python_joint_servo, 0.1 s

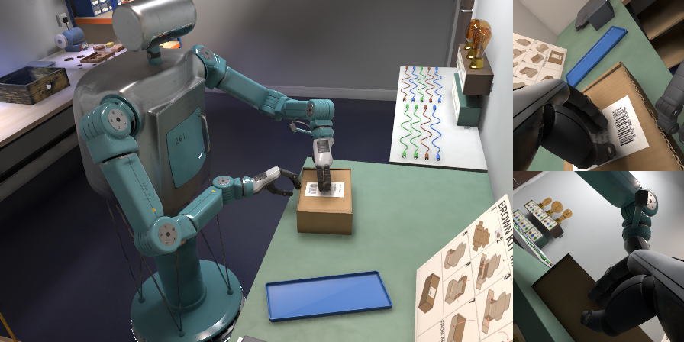R joints 36 19 -83 104 -58 -49 83, 439 92 814, 67 37 -65, 51 42 75, 16, tips 15 31 125, 21 62 125, 4 63 126. L joints 55 27 -44 93 64 -74 -23, 535 90 852, 2 0 -100, -41 91 -1, 24, tips 13 -28 124, 21 -67 126, 4 -67 125. Torso joints 258. Base. Camera 806 -968 1582, -35 77 -52, 93 37 -8
right.servo_j([0.628, 0.323, -1.452, 1.816, -1.004, -0.856, 1.443])
right.gripper.move(0.016)
right.move_thumb(0.015, 0.031, 0.125)
right.move_index(0.021, 0.062, 0.125)
right.move_middle(0.004, 0.063, 0.126)
left.servo_j([0.952, 0.471, -0.765, 1.629, 1.110, -1.288, -0.403])
left.gripper.move(0.024)
left.move_thumb(0.013, -0.028, 0.124)
left.move_index(0.021, -0.067, 0.126)
left.move_middle(0.004, -0.067, 0.125)
torso.move(0.258)
base.move(0.000, 0.000, 0.000)

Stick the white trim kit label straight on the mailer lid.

right.servo_j([0.630, 0.322, -1.451, 1.817, -1.000, -0.856, 1.440])
right.move_thumb(0.015, 0.030, 0.125)
right.move_index(0.021, 0.061, 0.125)
right.move_middle(0.005, 0.063, 0.126)
left.servo_j([0.887, 0.504, -0.776, 1.749, 1.076, -1.290, -0.328])
left.gripper.move(0.028)
left.move_thumb(0.018, -0.025, 0.125)
left.move_index(0.022, -0.068, 0.126)
left.move_middle(0.004, -0.068, 0.125)
